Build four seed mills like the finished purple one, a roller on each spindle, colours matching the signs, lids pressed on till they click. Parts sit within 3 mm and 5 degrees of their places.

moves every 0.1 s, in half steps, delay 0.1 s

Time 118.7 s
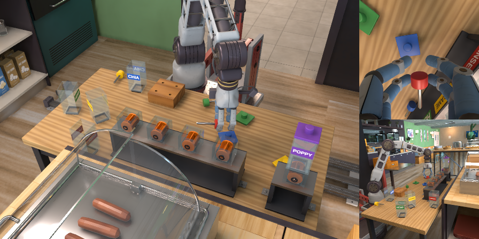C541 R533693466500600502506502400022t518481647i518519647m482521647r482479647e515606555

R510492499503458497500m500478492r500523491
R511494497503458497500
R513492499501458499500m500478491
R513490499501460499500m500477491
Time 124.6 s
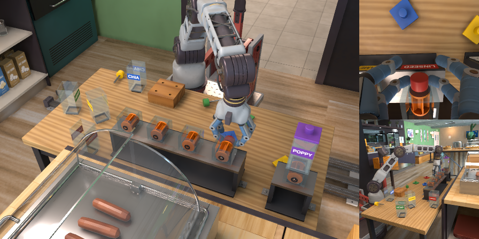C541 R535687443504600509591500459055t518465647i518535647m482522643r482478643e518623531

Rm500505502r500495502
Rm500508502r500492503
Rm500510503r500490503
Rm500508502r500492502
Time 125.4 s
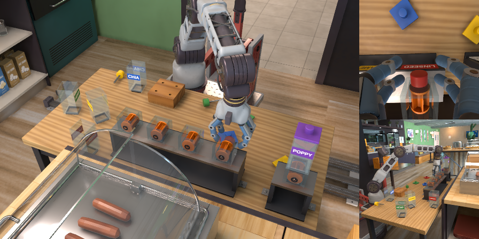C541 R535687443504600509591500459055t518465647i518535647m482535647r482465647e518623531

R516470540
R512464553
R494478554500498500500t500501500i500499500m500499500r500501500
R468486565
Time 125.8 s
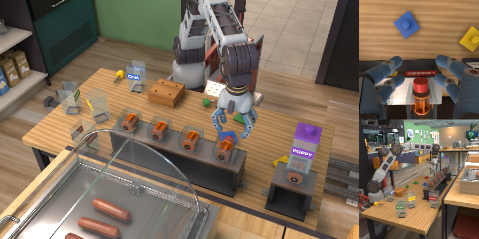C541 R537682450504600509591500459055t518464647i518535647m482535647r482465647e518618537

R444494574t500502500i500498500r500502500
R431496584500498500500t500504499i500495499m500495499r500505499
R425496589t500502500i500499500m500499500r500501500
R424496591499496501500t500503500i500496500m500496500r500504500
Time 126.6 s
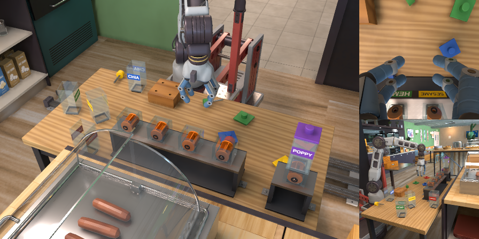C541 R511680484504600506593499462046t518469646i518531646m482532647r482468647e508600571

R424496591499494501500
R425496592499496501500
R425496592499496501500
R425496589499496501500
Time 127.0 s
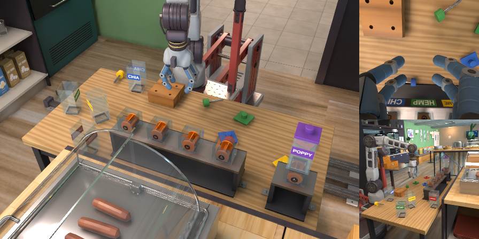C541 R495679502503600505594499466047t518469646i518531646m482531647r482469647e506596589

R425496589499494501500
R425496589500494503500
R424496591500494503500
R424496591499496501500
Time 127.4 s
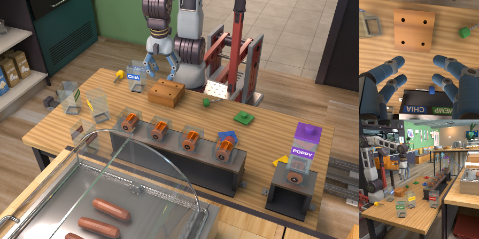C541 R480678521502600503595499469047t518469646i518531646m482531647r482469647e508596605

R424496591497496503500
R425496589497496503500
R425496589500494503500
R424496591500494503500
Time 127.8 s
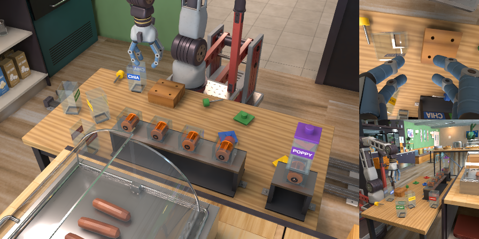C541 R465677539502600501596498472047t518469646i518531646m482531647r482469647e516597614

R422496589500496503500
R424496591499496501500
R424498591499496501500
R425506589500496503500
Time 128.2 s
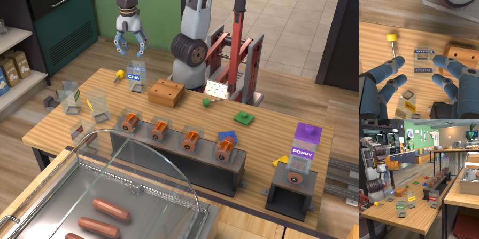C541 R450677557502600499597498476047t518469646i518531646m482531647r482469647e524598614

R427522582500496503500
R440552567500496503500
R454578550
R474598528501498501500
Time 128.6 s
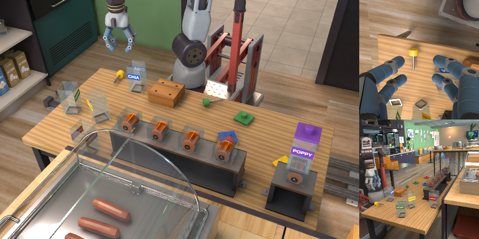C541 R437684573501600498598499478047t518469646i518531646m482531647r482469647e523597607

R489600511501498501500
R499584501
R500558500
R500528500
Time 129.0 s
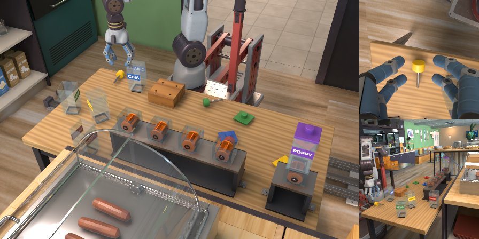C541 R434702575500600498598499479047t518469646i518531646m482531647r482469647e515596603

R499510499
hold
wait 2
R500502500500508500500
R500508500500514500500t500501500i500499500m500499500r500501500
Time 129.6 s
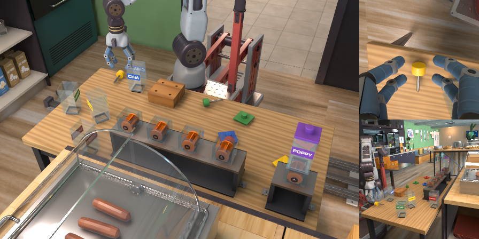C541 R434704575500600498598500479047t518469646i518531646m482531647r482469647e514596603

R500518500500512500500t500502500i500497500m500496499r500504499
R500528500t500508498i500489498m500488497r500512497
R500534500t500502500i500498500m500498500r500502500
R500536500t500505499i500493499m500493499r500507499
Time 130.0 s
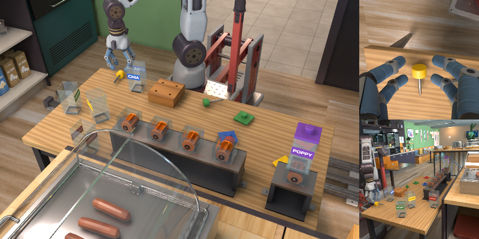C541 R434707575500600498596500473040t518472646i518528646m482526646r482474646e512596602

R501528499t500514496i500481494m500481494r500520494
R501518499t500501501i500499501m500499501r500501501
R500508500t500500502i500501502m500504502r500496502
Rt500496502i500504503m500500501r500500501
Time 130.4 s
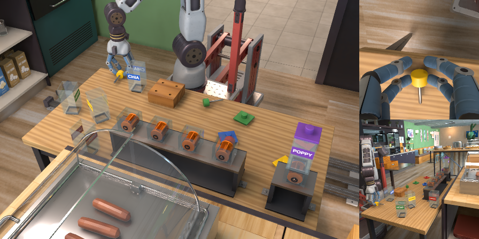C541 R434712575500600498596500473017t518482644i518514643m482521645r482479645e509596601

Rt500513496i500482494m500480493r500520493
Rt500525489i500466482m500464482r500536482
Rt500526487i500464478m500459477r500541477
R500500500t500511494i500483490m500465482r500535482
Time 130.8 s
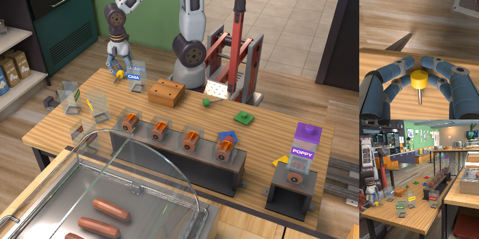C541 R434713575500600498596500473000t518491642i518504640m482521646r482479646e508596601

Rt500489505i500517508m500498501r500502501
Rt500488505i500519508
R500496500m500497501
R500492500r500504500
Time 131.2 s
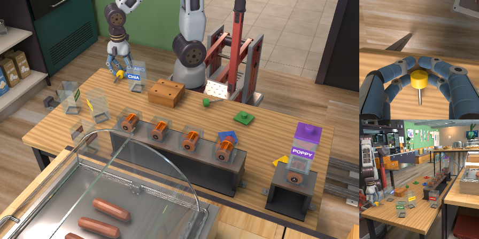C541 R434713575500600498596500473017t518482646i518515645m482522647r482478647e508596601

R500486500t500499501i500503501m500495500r500505500
R500480500m500494499r500506499
R500478500t500501500i500499500
R500480500m500493498r500507498
